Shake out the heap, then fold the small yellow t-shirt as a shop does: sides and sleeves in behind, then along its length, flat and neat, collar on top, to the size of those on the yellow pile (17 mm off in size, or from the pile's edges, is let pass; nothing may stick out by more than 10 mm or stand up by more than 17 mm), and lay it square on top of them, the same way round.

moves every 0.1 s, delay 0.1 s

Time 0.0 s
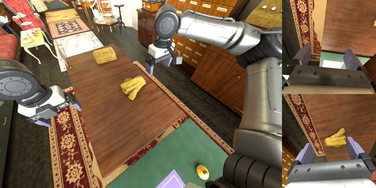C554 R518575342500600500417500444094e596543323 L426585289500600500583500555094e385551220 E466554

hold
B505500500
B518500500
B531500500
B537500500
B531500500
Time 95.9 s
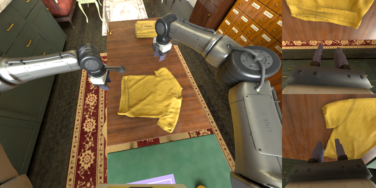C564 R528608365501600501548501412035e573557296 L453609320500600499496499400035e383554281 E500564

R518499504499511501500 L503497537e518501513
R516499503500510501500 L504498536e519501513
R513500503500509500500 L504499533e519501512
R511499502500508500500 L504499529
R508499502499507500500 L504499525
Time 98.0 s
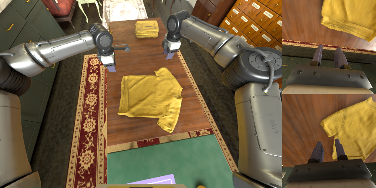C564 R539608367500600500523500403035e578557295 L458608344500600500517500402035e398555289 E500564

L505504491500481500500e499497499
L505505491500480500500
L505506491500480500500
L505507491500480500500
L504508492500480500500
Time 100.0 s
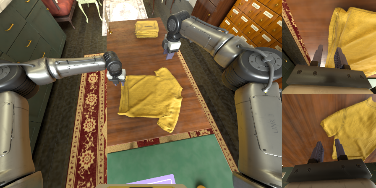C564 R539608367500600500523500403035e578557296 L464632332499600500600501499035e399562291 E500564

L500525500
L500525499
L500521500
L500515500
hold
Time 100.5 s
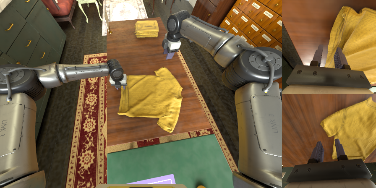C564 R539608367500600500523500403035e577557296 L464644333499600500600501502035e400568292 E500564

hold
hold
L498501500
L496501500
L495500500
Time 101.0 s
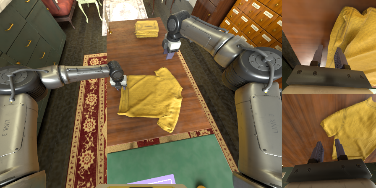C564 R539608367500600500524500403035e577557295 L464645332500600500600500502035e400569292 E500564

L494500500
L494500500
L495501500
L495500500
L495500499
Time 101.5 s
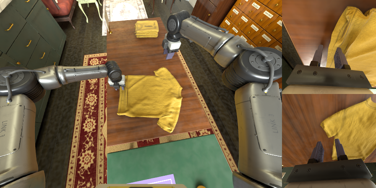C564 R539608367500600500524500403035e577557295 L461645332500600500600500502035e398569291 E500564

hold
L499501500
hold
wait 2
R499501500500500500506 L499497500500500500505
R499503501 L499494500
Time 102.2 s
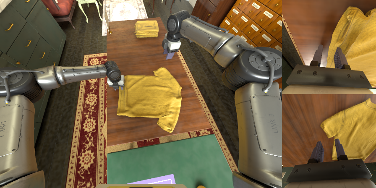C564 R539608367500600500523500403035e578557295 L460645332500600500600500502035e397569290 E500564

R499505501 L499489501
R499506501 L498486502
R499508502 L498483502e497489498
R499509503 L498484502501501500500e497489498
R499510502 L499487503500506500500e499492499
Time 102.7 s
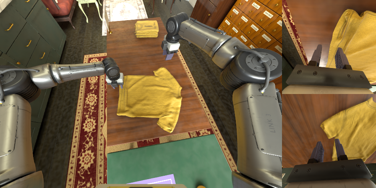C564 R538611368500600500524500403037e576559296 L459638333500600500600500501040e396565290 E500564

R499510502500501500500 L499491504500512500500e499496499
R499510502500502500500 L500494505500517500500e502498501
R499509502 L500495505500519500500e502498501
R499509503500501500500 L500496506500519500500e502499501
R499510503500501500500 L501496507500519500500e502501501
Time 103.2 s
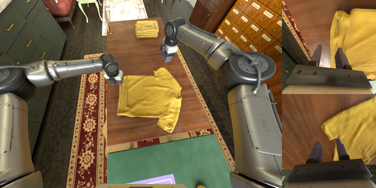C564 R538616369500600500522500402041e574562297 L459634335500600500597500477040e396563290 E500564

R498510502500502500500 L501496507500519500500e504499502
R499510502 L501496507500519500500
R499509502501502500500 L501497507500519500500
R499508502 L502497508500520500500
R499508502500501500500 L503498508500519500500
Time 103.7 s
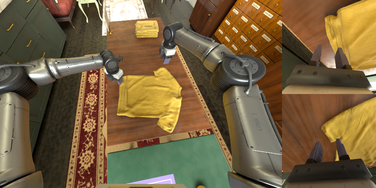C564 R537621370500600500519500402041e573565297 L460632339500600500584500445040e398564291 E500564

R499508502500501500500 L503498509500519500500
R498508502500502500500 L503497509500519500500
R499508502 L503497510500519500500
R499507502500502500500 L504498510500519500500
R499507502 L504499510500519500500e508499503
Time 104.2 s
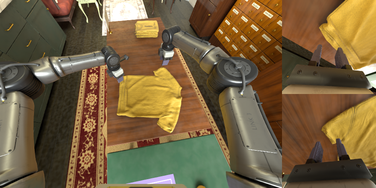C564 R537625371500600500516500401041e570568298 L461631344500600500560500420040e401565292 E500564

R499507502500501500500 L504499511500519500500
R499507501500501500500 L505498512500519500500
R499506501500502500500 L506499512500519500500
R500505501 L506499512500519500500
R500504501500501500500 L506500511500518500500
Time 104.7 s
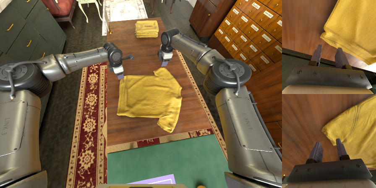C564 R536628372500600500514500401041e569570298 L464630349500600500533500406040e406565294 E500564

R499504501500501500500 L505500511500516500500
R499504501 L504500509500513500500
R500503501500501500500 L504499508500511500500
L503500506501508500500
R500501500500501500500 L503500505501506500500
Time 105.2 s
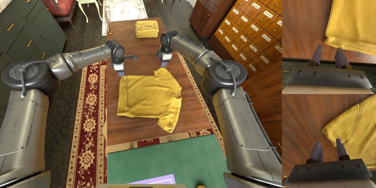C564 R536630373500600500512500401041e568571298 L466630354500600500505500400040e412568296 E500564

hold
hold
hold
R500503501 L499504500
R501507501 L499508500e503501502
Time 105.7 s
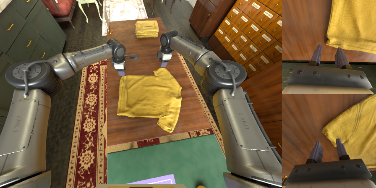C564 R536630373500600500511500401041e567572298 L467631355500600500501500400040e412568296 E500564

R501513501 L499513500
R501517502 L499515500
R500520503 L497520500
R500520502 L497520500
R501519502 L497520500
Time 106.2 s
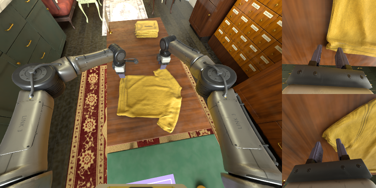C564 R536639374500600500511500401041e564577298 L466639355500600500502500400040e413572296 E500564

R501518502 L498518500
R501515502 L499514500
R500510502 L499510500
R500505501 L499505500
R500501500501500499497
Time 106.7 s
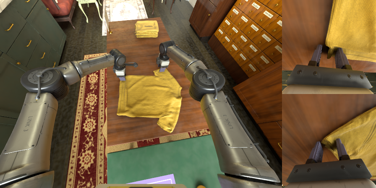C564 R537645375500600500512500401041e560582298 L465645355500600500502500400040e413576296 E500564

R501501500500500499509
R501501500500500500500
hold
R500501499
hold
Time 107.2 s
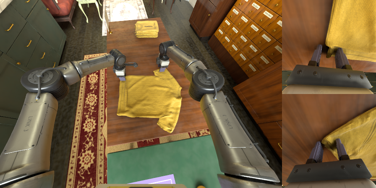C564 R537645375500600500512500401040e560582298 L465645355501600500502500400040e413576296 E500564

hold
R500501497500500500490 L500502498500500501460
R500501495500500500490e509495501 L500502496
R501501494500500500490e511494501 L500503494
R501501494 L500502493
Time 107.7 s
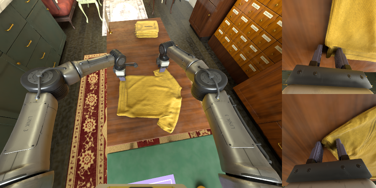C564 R537645373500600500512500401040e563580298 L465645354500600500502500400029e413576296 E500564

R500501494 L500502494500500500500
R500501495500500500490 L500502495
R500501497500500500490
R500501499500500500490
R500501499500500500490
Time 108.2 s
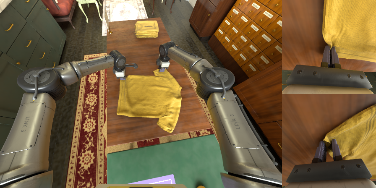C564 R537645372500600500511500401012e566579298 L465645353500600500502500400003e411575296 E500564

R500501499500500500494
R500501499500500500495
hold
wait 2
R500498500501500500500 L499501498
R500495499 L499500498501500500500e500495501
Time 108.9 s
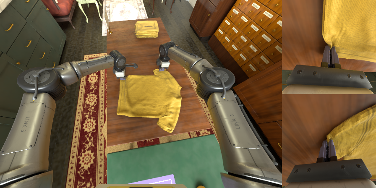C564 R537645372500600500511500401004e567579298 L465645353500600500502500400003e411575296 E500564

R500490499502500500500 L500498498e499494500
R500487498502500500500 L500495499502500500500
R501484498503500500500 L500494499503500500500
R500482496503500500500 L500492498503500500500
R500478494504500500500 L499491497503500500500
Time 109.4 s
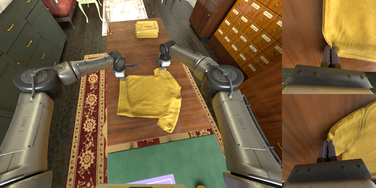C564 R537640371500600504511504401004e573574297 L465644352500600503502503400003e409573295 E500564

R500477492504500500500 L499490497504500500500
R501476489504500501500 L499490496505500500500
R501476486504500501500 L499490494505500500500
R501477483504500500500e523478492 L499491493504500500500
R501479481504500500500e522477491 L499491492504500500500
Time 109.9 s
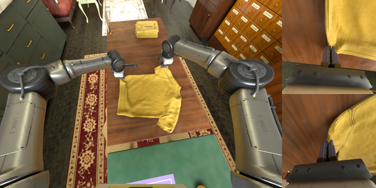C564 R537628365500599512511511401004e585564294 L464638350500599511502511401003e404569294 E500564

R501481478504500500500 L499492491504500500500
R501482477505500500500 L499492491505500500500
R501486475504500500500 L500494490505500500500
R501489474504500500500 L500495490505500500500e492492496
R501491473504500500500 L501496489504500500500e494493497
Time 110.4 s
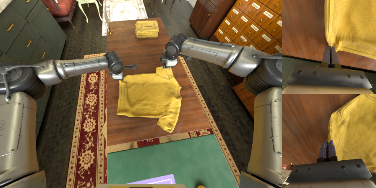C564 R538618354500598520511519403004e596555288 L464634345500598519502519402003e399565291 E500564

R500493473504500500500 L501496489504500500500e493493496
R500496472504500501500 L500498489505500500500
R500499472504500501500 L500499489505500500500
R501501472505499500500e515493490 L500500488504500500500
R501504472505500500500e513494491 L500501489504500501500
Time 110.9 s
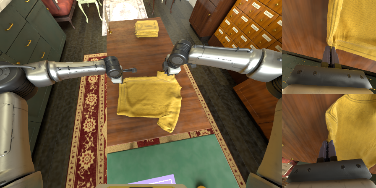C564 R538615339499596527511527404004e605551283 L464632339500596527502527404003e396562290 E500564

R501506472504500500500 L500502489505500501500
R500508473504500500500 L500503489505500500500
R500511474504500500500 L500504489505500500500
R500514475504500500500 L500506490505500500500
R501517477504500500500 L500507491505500501500
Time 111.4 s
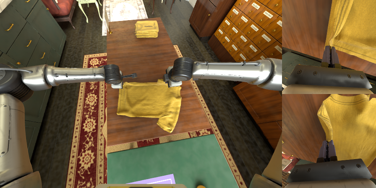C564 R538620325499594535511535407004e611552279 L464634334500594535502535406003e393563288 E500564

R501518478505500500500 L500507492504500500500
R501521480505500500500 L500508492504500500500
R500523482505500500500e501512501 L500509493505500500500
R500523487504500500500 L500509494505500500500
R500523490504500500500 L501508496505500500500
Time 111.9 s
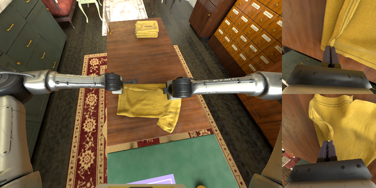C564 R538630315499590543511543411004e612558279 L464638330499590543502543410003e392566288 E500564

R500521493504500500500 L501507498504500500500
R500519495503500500500 L501508498503501500500
R500516497503500500500 L500507498503500500500
R500514497503500500500 L499506499503500500500
R500511498 L500504500
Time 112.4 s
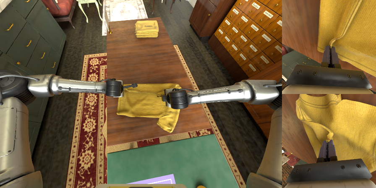C564 R538640312499587549511548413004e612566280 L465642328499587548502548413003e392569288 E500564

R500508499501500500500 L500503500501500500500
R501505500
hold
hold
hold
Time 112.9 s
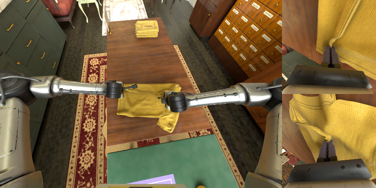C564 R538643312499587550511550414004e612568280 L465643328500587550502550413003e392570288 E500564

R500500501500500500516 L500500500500500500517
hold
hold
hold
R500500499
hold
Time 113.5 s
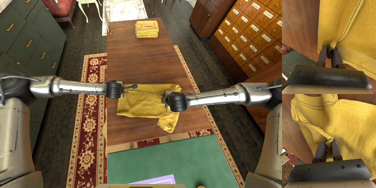C564 R538642312499587550511550414019e612568280 L465642328500587550502550413019e392570288 E500564

hold
R500499499 L500500499
R500497499 L500499498
R500496498 L500498497
R500497496 L500497496
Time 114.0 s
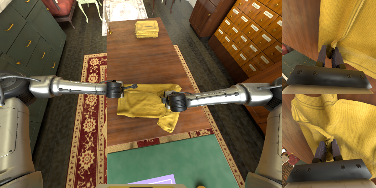C564 R538641312499587550511550414020e612567280 L465642328500587550502550413020e392569288 E500564

R500497493 L500496494e501495500
R500497490 L500497490
R500498487 L500497487
R500495486 L500495486
R499489487 L501489487
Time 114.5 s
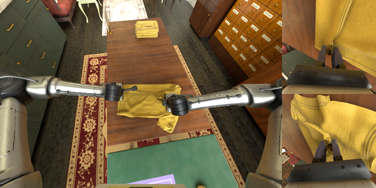C564 R538640306499587550511550414020e613567279 L465640323500587549502549413020e391568287 E500564

R500480486e503486497 L501480486
R501473481499500500500e504481495 L500473482
R504470478495502501500 L498470477495500500500
R507472477490505501500 L496472474489500500500
R512475479486508502500 L493474474485500500500
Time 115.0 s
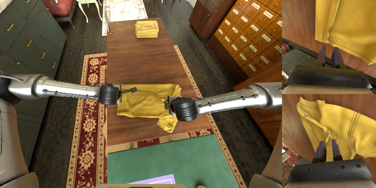C564 R540627296500590544508544411020e617558276 L464628313500590544502544410020e387560284 E500564

R517476482484509502500 L489477475484500500500
R523478483483509502500 L485478475484500500500
R527480484483508502500 L481480474483500500500
R532483487483508502500 L477482474483500500500e478488479
R537485489484508502500 L473485476483500500500e475491476
